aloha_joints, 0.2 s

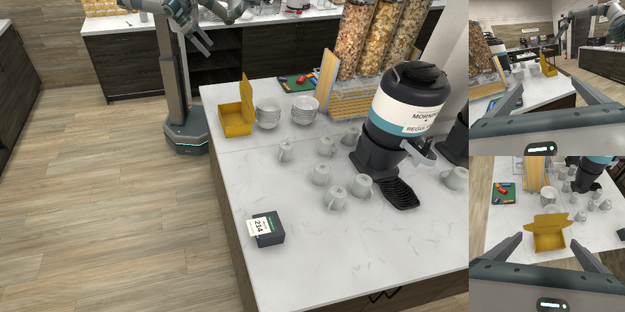R joints 49 126 -51 93 -47 57 -34, 370 -760 460, 64 3 -77, 7 -100 2, 128. L joints 35 33 -11 115 -69 76 -35, 524 101 377, 0 -98 -17, -100 0 3, 128. Torso joints 825. Base. Camera 680 -2192 1110, -9 71 -70, 99 12 0
[0.613, 0.582, -0.195, 2.013, -1.198, 1.320, -0.611, 1.00, 0.856, 2.194, -0.898, 1.628, -0.821, 0.995, -0.600, 1.00, 0.825, 0.000, 0.000, 0.000]

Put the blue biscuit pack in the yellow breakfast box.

[0.613, 0.583, -0.195, 2.017, -1.199, 1.319, -0.609, 1.00, 0.858, 2.195, -0.900, 1.626, -0.820, 0.996, -0.602, 1.00, 0.825, 0.057, 0.023, -0.074]
